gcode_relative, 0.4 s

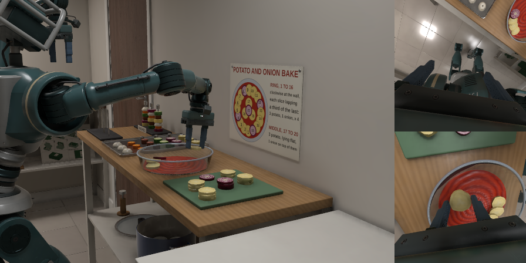R 524 -285 88, -14 1 -99, -97 22 14, 47. L 252 142 389, 0 0 -100, 0 -100 0, 110. Base. Camera -504 -1318 420, 70 69 -19, 70 -71 0

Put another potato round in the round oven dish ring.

T1 G91 G1 X6.1 Y88.2 Z1.9 A-0.1 B4.1 C-4.2 S45.0
